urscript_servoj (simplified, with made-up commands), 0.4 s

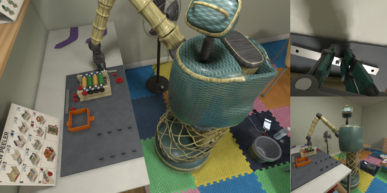R joints 144 24 -16 113 -19 -27 87, 613 -495 37, -1 1 -100, -99 12 1, 22. Torso joints 554. Base. Camera 434 568 1012, -9 -58 -81, -98 20 -4
servoj([2.5172, 0.4239, -0.2836, 1.9752, -0.3373, -0.4773, 1.5148])
rq_move(206)
set_torso([0.554])
set_base([0.000, 0.000, 0.0000])

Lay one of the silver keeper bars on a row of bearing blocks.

servoj([2.5162, 0.4182, -0.2861, 1.9795, -0.3382, -0.4652, 1.5178])
rq_move(255)
set_base([0.000, 0.000, 0.0005])
